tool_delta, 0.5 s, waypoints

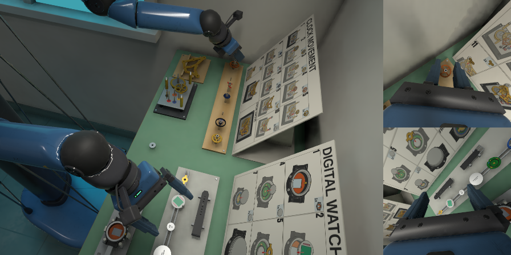R -19 534 164, 61 77 -18, -67 39 -63, 94. L 204 582 772, 57 74 34, 51 0 -86, 32. Base. Camera 1520, 4 81 59, 100 -5 0

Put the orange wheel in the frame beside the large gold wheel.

L484500517500500500486 B500500500
